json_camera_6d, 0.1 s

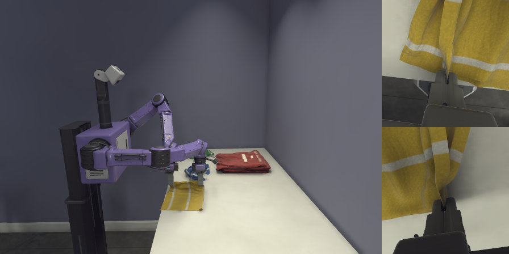R 57 316 1426, 4 98 21, 8 -21 97, 5. L -114 320 1439, 3 98 21, -7 21 -98, 3. Base. Camera 1456, -3 -98 -21
{"right": {"position": [0.057, 0.316, 1.426], "rotation": [-0.996, 0.021, 0.084, 0.078, -0.210, 0.975], "gripper": 0.005}, "left": {"position": [-0.114, 0.320, 1.439], "rotation": [0.997, -0.018, -0.080, -0.075, 0.208, -0.975], "gripper": 0.003}, "base": [0.000, 0.000, 0.000]}

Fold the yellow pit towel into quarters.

{"right": {"position": [0.054, 0.299, 1.397], "rotation": [-0.996, 0.018, 0.083, 0.078, -0.208, 0.975], "gripper": 0.001}, "left": {"position": [-0.115, 0.303, 1.410], "rotation": [0.997, -0.011, -0.079, -0.075, 0.218, -0.973], "gripper": 0.002}, "base": [0.000, 0.000, 0.000]}
